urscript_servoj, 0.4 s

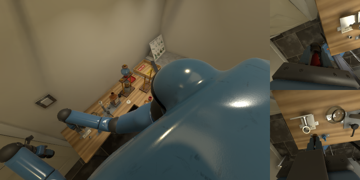R joints -31 30 72 0 -102 26, 535 62 170, 1 0 -100, 9 -100 0, 8. L joints 11 19 90 0 -110 143, 536 308 178, -1 0 -100, -44 -90 0, 33. Torso joints 816. Base. Camera 80 -55 914, 40 -46 -79, -75 -66 0
servoj([-0.5475, 0.5225, 1.2572, -0.0008, -1.7736, 0.4543]) # right
rq_move(232) # right
servoj([0.1988, 0.3358, 1.5790, -0.0016, -1.9201, 2.4899]) # left
rq_move(166) # left
set_torso([0.816])
set_base([0.000, 0.000, 0.0000])

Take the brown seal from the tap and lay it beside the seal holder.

servoj([-0.4535, 0.2880, 1.5156, -0.0021, -1.8039, 0.3606]) # right
rq_move(255) # right
servoj([0.1991, 0.3368, 1.5777, -0.0019, -1.9197, 2.4894]) # left
rq_move(201) # left
set_base([0.000, 0.000, -0.0003])
